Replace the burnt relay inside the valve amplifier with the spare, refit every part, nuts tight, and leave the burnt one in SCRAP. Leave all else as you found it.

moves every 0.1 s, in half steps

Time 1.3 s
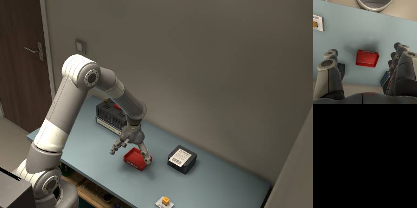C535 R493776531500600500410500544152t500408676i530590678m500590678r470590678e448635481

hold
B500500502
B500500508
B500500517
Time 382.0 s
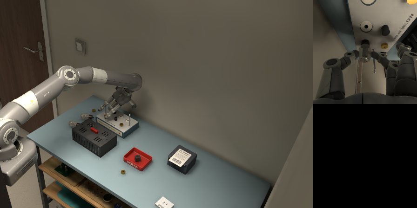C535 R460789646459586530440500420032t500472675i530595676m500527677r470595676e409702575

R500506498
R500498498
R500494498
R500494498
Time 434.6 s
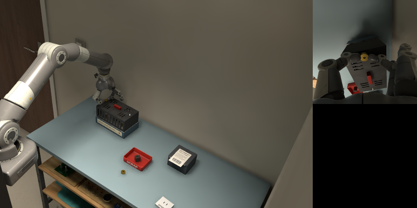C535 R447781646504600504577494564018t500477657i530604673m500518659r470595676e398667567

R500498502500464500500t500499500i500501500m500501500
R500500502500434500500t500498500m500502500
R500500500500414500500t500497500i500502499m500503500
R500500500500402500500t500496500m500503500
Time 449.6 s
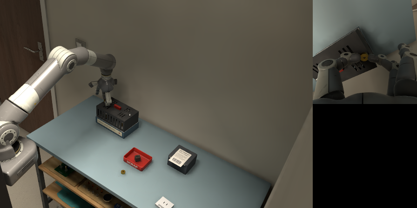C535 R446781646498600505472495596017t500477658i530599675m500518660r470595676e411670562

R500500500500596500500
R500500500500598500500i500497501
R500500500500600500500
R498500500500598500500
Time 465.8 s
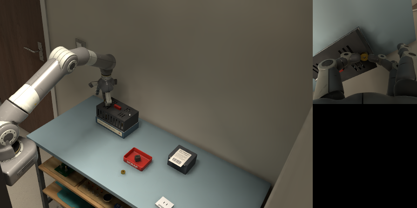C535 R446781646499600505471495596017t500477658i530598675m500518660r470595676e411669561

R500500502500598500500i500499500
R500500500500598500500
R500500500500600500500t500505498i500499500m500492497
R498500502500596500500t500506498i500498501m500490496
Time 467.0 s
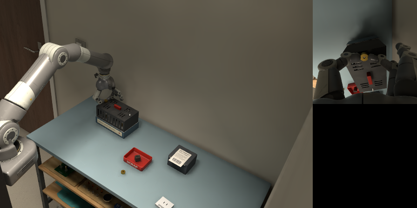C535 R446781646504600504577495563018t500476658i530595677m500518660r470595676e400668567

R500500500500476500500t500498500m500502500
R500500500500448500500t500497500m500503500
R500500500500422500500t500496500m500504500
R500500500500406500500t500496500i500511494m500506500r500511494
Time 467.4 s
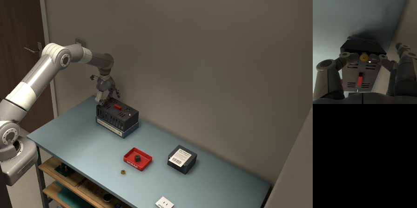C535 R446781646502600505541495591025t500473658i530595676m500522661r470595676e403668565

R500500500500400500500t500498500i500517491r500517491
R500500500500400500500i500519489r500517490
R500502500500402500500i500516489r500515490
R500502498500402500500i500511491r500513490
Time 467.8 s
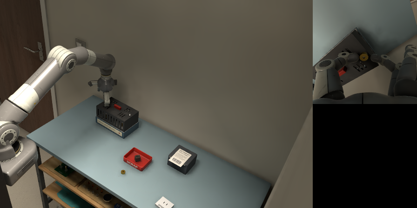C535 R446781646498600505467495594031t500472658i530617664m500526661r470616664e410669562

R498500498500410500500i500509492r500510492
R500500500500422500500i500506495r500507495
R498500500500446500500
R500502500500476500500
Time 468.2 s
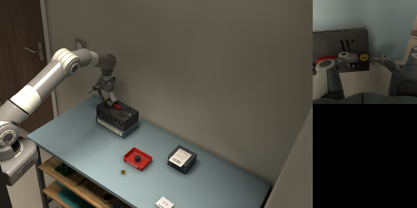C535 R446781646496600504425495566031t500472658i530625657m500526661r470625657e414671560

R500500500
hold
hold
Rt500505500m500494500
hold
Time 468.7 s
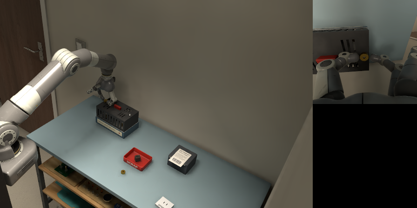C535 R446781646496600503425495566026t500474658i530624657m500523661r470625657e414672560

Rt500505500m500494500
hold
Rt500500499m500498498r500499501
Rt500502498i500497503m500494496r500496503
Rt500504496i500493506m500490494r500493506
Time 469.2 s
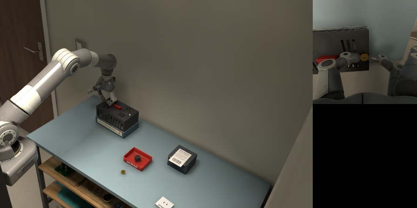C535 R446781646496600503425495566019t500476658i530624658m500519659r470623658e414672560

Rt500505497i500492506r500493506
R500498500500516500500t500507497i500492506m500490496r500492506
R500498500500546500500i500492506r500492506
R500498500500572500500i500492505r500492506
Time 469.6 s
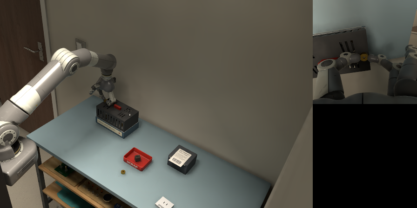C535 R446781646497600504436495577017t500476657i530614666m500517659r470613666e413671561

R500498500500588500500i500492505m500490496r500492505
R500500500500596500500i500492505
R504500501500600500500i500492505r500497502
R506500501500602500500t500506498i500492505m500491496r500495503
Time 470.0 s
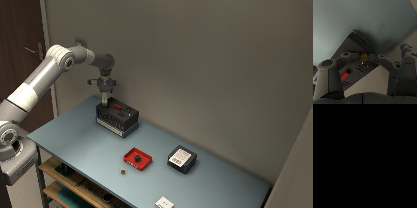C535 R446781646500600505502495600016t500477657i530604672m500517659r470606671e407668563

R502502500500602500500t500505498m500493497
R498502500500598500500i500497501r500498501
R498504500500586500500t500505498i500499500m500494498r500499500
R500506500500562500500i500499500r500499500
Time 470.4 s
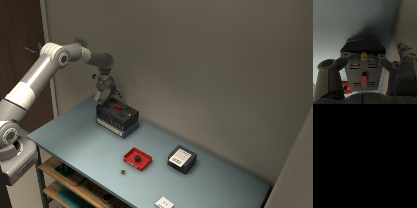C535 R447780646504600504569494573016t500477657i530598675m500517659r470602673e401667566

R500504498500530500500i500497501r500497501
Rt500503499r500496502
R500506500498500500500
Rr500496502
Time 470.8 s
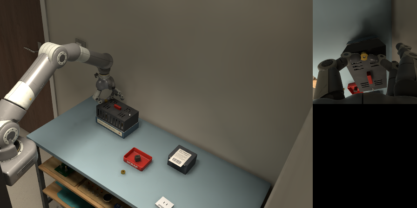C535 R447780646504600504578494563016t500477657i530595676m500517659r470598675e399668567

Rm500495499
Rt500502499m500497499r500499500
Rt500501500m500499500r500501499
Rt500499500m500501500r500502499
Rt500497500m500503500
R500504500t500496500m500504500
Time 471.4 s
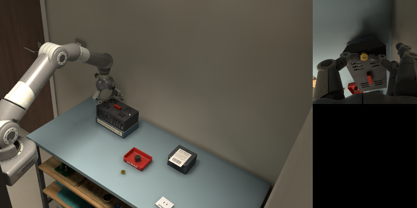C535 R447781646504600503578495563020t500475657i530595676m500519659r470598675e399668567

Rt500493501i500505497m500508500r500505498
Rt500493500i500516491m500509500r500515491
Rt500496501i500520488m500506501r500516490
Ri500519488r500516489
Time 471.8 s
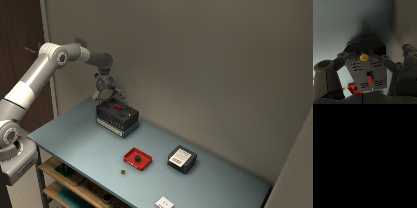C535 R447781646504600503578495563035t500469657i530612667m500527660r470612667e399668567

Rt500500501i500514490r500513490
Ri500509493r500509493
R500496498i500505496r500506495
R500486498i500503497
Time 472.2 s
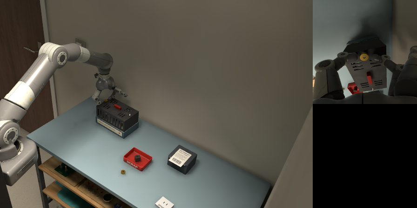C535 R447780646504600503578495563035t500469658i530624658m500528660r470623658e399668567

R500466500
R503448492500496500500
R510434469500486500500
R521438436500474502500
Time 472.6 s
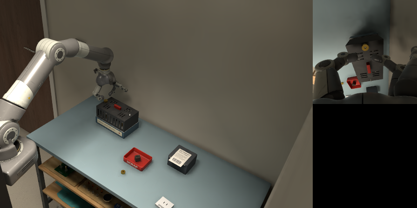C535 R448769641504600504573494569035t500469658i530624657m500528660r470624657e399661563

R533458403498460502500
R540482382498450502500
R543498375498446502500
R543508375496446501500
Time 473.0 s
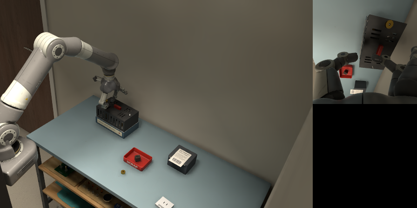C535 R457765616502600504542495591035t500469658i530624657m500528660r470624657e403647547

R541518376496448501500
R540524378498448502500
R541528376498448502500
R541532376498450500500
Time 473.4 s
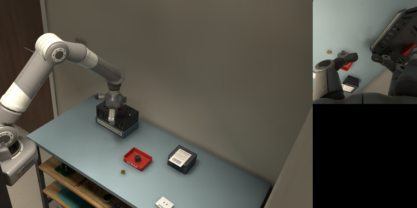C535 R466771588500600503502497600035t500469658i530624657m500528660r470624657e410642532

R540536380500450500500
R540540382500450502500
R540546380498450502500
R539552384500450500500
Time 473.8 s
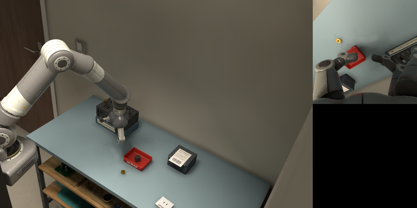C535 R475780562499600503464496593035t500469658i530624657m500528660r470624657e419642518

R537556388500452500500
R534564394500456500500
R533574403500460500500
R526576423500468500500
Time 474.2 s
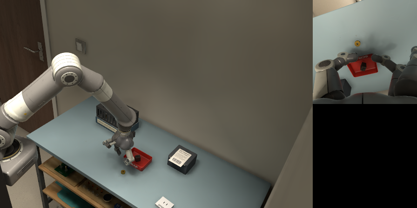C535 R482795540497600503436496576035t500469658i530624657m500528660r470624657e430648506

R516564454500480500500
R507544481500492498500
R501520496
hold
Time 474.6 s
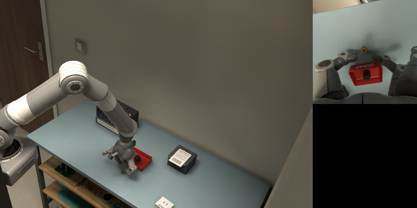C535 R483804536497600503431496572035t500469658i530624657m500528660r470624657e436654503

hold
hold
R500500500
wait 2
R500516500
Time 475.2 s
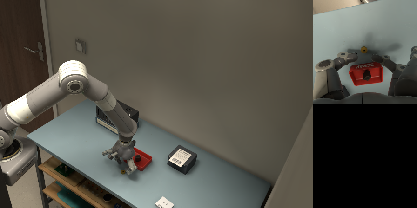C535 R484804536497600503431496572035t500469658i530624657m500528660r470624657e436654503

R500534502500498502500
R500544502
R500544500
R500534500
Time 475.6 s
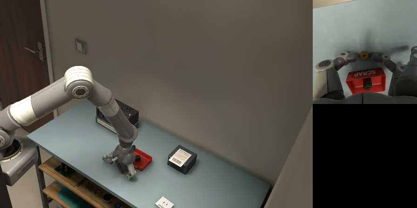C535 R483813536496600503430495572035t500469658i530624657m500528660r470624657e440660505

R500522500
R500512500
hold
R498504500500500500500
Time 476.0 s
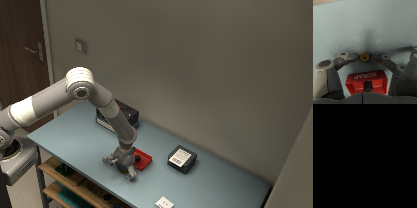C535 R484815536497600503430496572034t500470657i530624657m500528660r470624657e441662505

hold
Rt500503501m500496500
Rt500511501m500489500
Rt500501500i500499501m500497499r500499501
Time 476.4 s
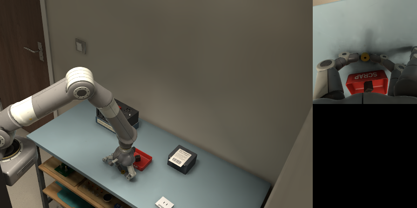C535 R484815535497600503430496572023t500475658i530624657m500521660r470624657e441662506

Rt500503499i500496504m500496498r500493506
Rt500502499i500493506m500497498
Ri500492506r500492506
Ri500492506r500492506
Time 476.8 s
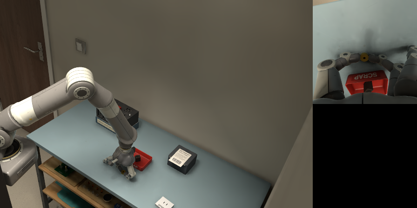C535 R484815536497600503430496572020t500476657i530617663m500519658r470616664e441662506

Rt500502500i500492506m500497500r500492506
Ri500492505r500492505
R498496502t500503500i500492505r500492505
R498488500i500492505m500497499r500492505
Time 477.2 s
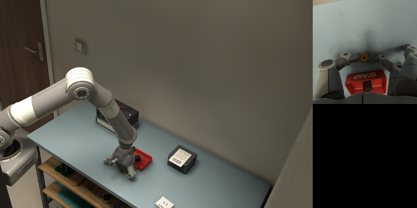C535 R483814536496600503430495572019t500477657i530609668m500519659r470609668e441662505

R500472500t500504499i500493504r500492505
R499454506498502500500i500493504m500496498r500493504
R499428520498508500500i500495503
R501408536500514500500r500497502
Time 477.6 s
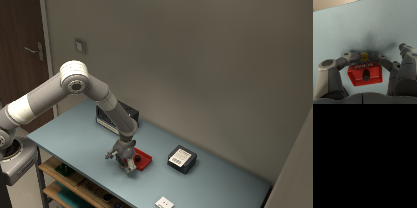C535 R483802539497600503434496575018t500477657i530601673m500519659r470602673e436655505

R502402559500524500500i500498501r500498501
R502410577500532500500
R502422595500536500500
R503434603498540502500
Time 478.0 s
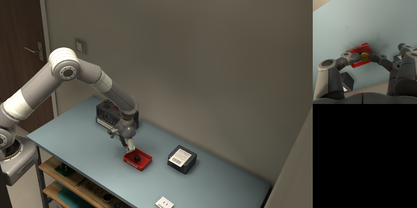C535 R484783557499600504454496589018t500477657i530600674m500519659r470600674e427646512

R504444609500542502500
R503454613500544500500
R503462615500546500500
R502468619500548500500
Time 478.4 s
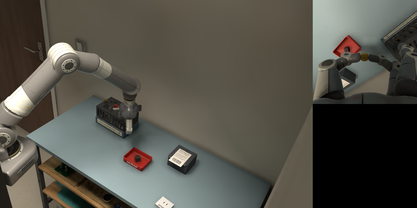C535 R485773582499600504487496599018t500477657i530600674m500519659r470600674e422648525

R502476621502548498500
R502482621502546498500
R503488617502546498500
R502496607502542498500
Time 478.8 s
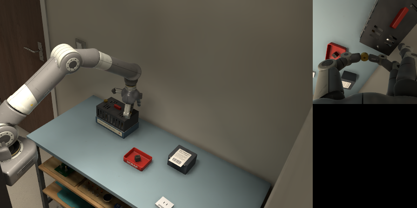C535 R485769608501600504523496597018t500477657i530600674m500519659r470600674e420656541

R501506581502532500500
R501510551502520500500
R503506523502508498500
R501502504
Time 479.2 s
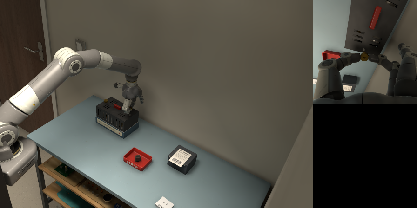C535 R486771618502600504536495593018t500477657i530600674m500519659r470600674e420664550

hold
hold
hold
hold
hold
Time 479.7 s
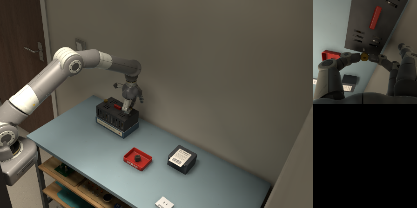C535 R485771618502600505536495593018t500477657i530600674m500519659r470600674e420664549

R500516498
R500534498500502500500
R500538498
R500528500
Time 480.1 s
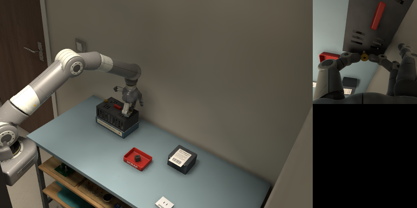C535 R486777618502600505536495593018t500477657i530600674m500519659r470600674e421666550

R500520500
R500514500
R500508500
hold
